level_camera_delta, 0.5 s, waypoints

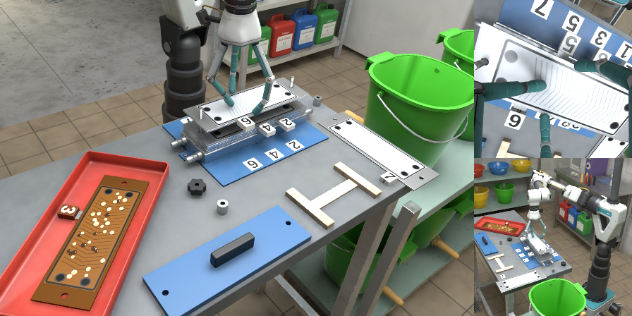R 36 493 792, 5 100 4, 84 -7 53, 62, tips 0 -17 194, 46 12 199, -46 12 199. Base. Camera 587, 4 63 77, 100 -7 0

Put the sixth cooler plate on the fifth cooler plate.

R500531500497500504485t500500500i465492493m535492493 B500500500
